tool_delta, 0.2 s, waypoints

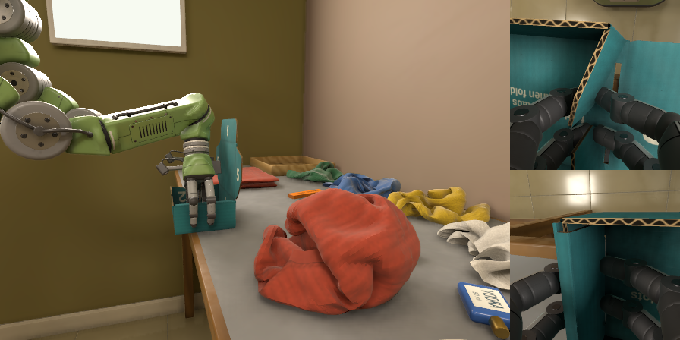R -120 216 641, 10 95 -29, -28 31 91, 9, tips 19 -13 144, 18 11 144, -18 11 144, -18 -13 144. L -171 223 828, -1 94 -33, -34 31 89, 0, tips 18 6 145, 18 -7 146, -18 -7 146, -18 5 144. Base. Camera 241, 0 16 99, 100 0 0

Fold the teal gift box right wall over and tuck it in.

R498499499500500500503t500499500i500501500m500503500r500499500 L502504512499503499501t501481489i500531480m500535479r500471483 B500500500
